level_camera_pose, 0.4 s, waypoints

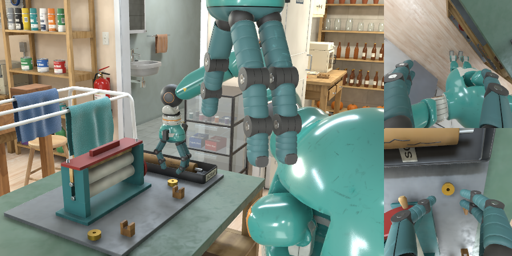R -58 475 1226, 0 100 -1, 88 -1 -48, 46, tips 0 -32 145, 12 31 147, -12 31 147. L 40 90 349, 0 100 0, -27 0 96, 126, tips 0 75 145, 12 -74 147, -12 -74 147. Base. Camera 1416, 0 27 96, 100 -1 0
R486619556500600499588499452046t500500500i500500500m500500500 L510522337500600500473500596126t500500500i500500500m500500500 B500500500

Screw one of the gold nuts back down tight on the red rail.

R486631557500600500588500452046t500501500 L510523337500600500473500596126
